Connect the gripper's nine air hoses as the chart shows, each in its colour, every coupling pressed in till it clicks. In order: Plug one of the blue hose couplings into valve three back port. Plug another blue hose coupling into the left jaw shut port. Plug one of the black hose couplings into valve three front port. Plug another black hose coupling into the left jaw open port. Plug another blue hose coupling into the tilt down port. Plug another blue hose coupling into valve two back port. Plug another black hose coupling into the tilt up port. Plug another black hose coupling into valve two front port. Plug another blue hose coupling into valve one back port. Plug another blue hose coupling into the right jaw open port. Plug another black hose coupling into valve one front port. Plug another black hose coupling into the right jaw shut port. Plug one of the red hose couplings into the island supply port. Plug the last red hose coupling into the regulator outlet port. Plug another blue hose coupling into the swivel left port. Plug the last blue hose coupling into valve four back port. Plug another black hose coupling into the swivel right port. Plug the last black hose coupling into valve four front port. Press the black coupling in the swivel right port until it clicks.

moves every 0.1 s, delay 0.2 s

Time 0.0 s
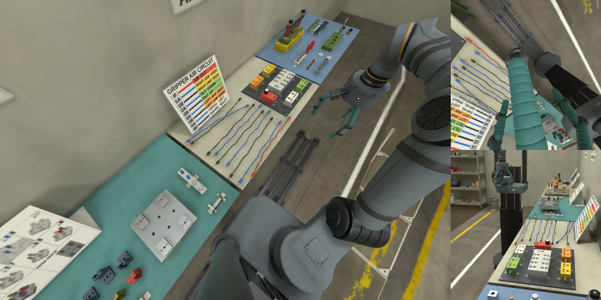C563 R606623338499600500577501437128e593546281 E539563

hold
B501500502
B505500507
B510500514
B516500521
B521500528
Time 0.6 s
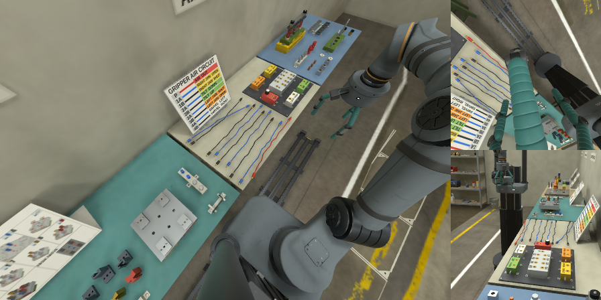C563 R606623338499600500577501437128e594546281 E539563

B526499534
B531498540
B536497547
B541495552
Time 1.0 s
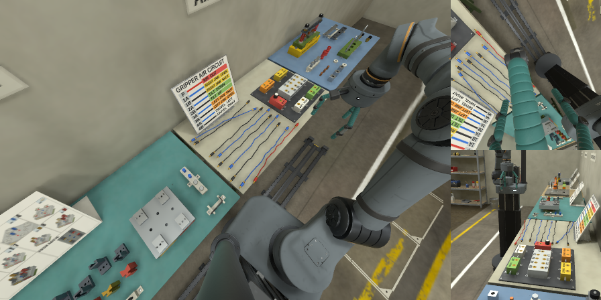C563 R606623338499600500577500437128e593546280 E539563

B546492557
B551490562
B555487566
B558482570
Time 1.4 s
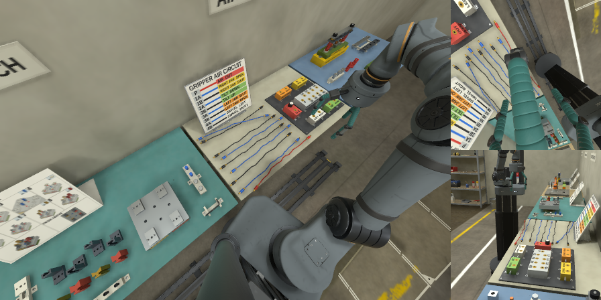C563 R606623338499600500577500437128e593546279 E539563

B561478573
B562474575
B563469578
B563465579
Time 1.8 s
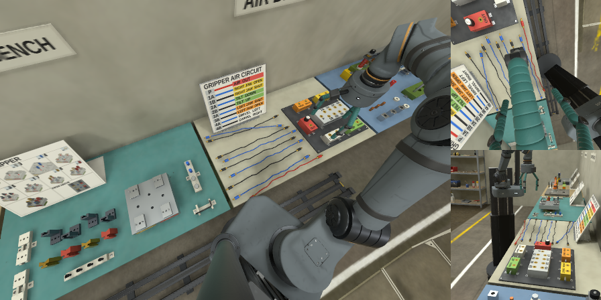C563 R606623338499600499577500437128e592546279 E539563

B562461579
B559457579
B555454579
B551451578
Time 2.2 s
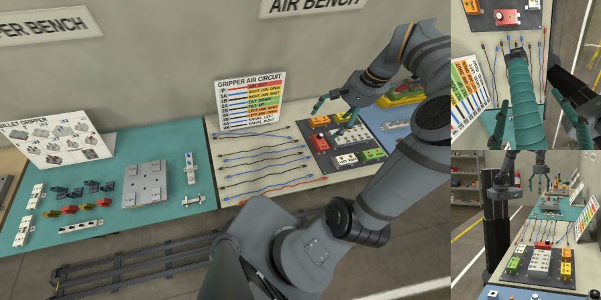C563 R606623338499600499577500437128e591546279 E539563

B547450575
B543450573
B537451570
B532452567
